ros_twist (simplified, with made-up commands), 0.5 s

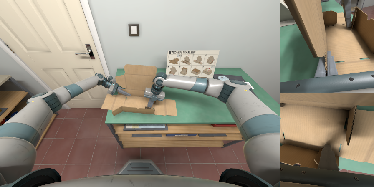R 525 -59 24, -16 22 -96, -14 -97 -20, 0. L 662 93 20, -10 -82 -56, -99 11 2, 3. Base. Head 0 50. Camera 132 0 667, 64 0 -77, 0 -100 0

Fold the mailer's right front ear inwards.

right_twist: {linear: {x: -0.008, y: -0.175, z: 0.001}, angular: {x: 0.26, y: -0.60, z: -0.01}}
right_gripper: {position: 0.000}
left_twist: {linear: {x: -0.001, y: -0.001, z: 0.000}, angular: {x: 0.00, y: 0.00, z: 0.00}}
left_gripper: {position: 0.000}
cmd_vel: {linear: {x: 0.000, y: 0.000}, angular: {z: 0.000}}
head: {pan: 0.00, tilt: 0.00}
